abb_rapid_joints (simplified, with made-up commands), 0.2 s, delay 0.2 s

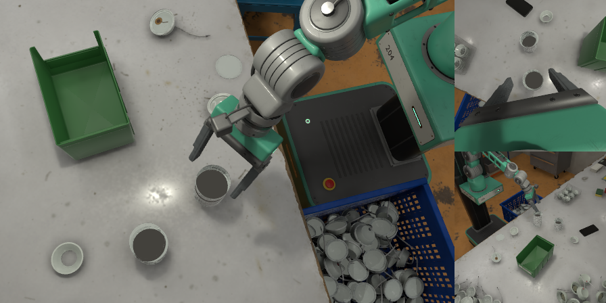R joints -7 18 18 87 -14 33 164, 651 146 207, 38 25 -89, 55 -83 0, 90. Torso joints 510. Camera 742 303 895, -16 -26 -95, -96 25 10
MoveAbsJ [-7.3,17.6,17.6,86.9,-13.8,32.7,163.7], v10, fine, tool0;
g_MoveTo 90.4;
Set_torso [510.4];

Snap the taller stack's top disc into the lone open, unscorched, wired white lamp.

MoveAbsJ [-7.5,19.9,18.5,86.0,-13.3,30.4,163.2], v80, fine, tool0;
g_MoveTo 60.4;
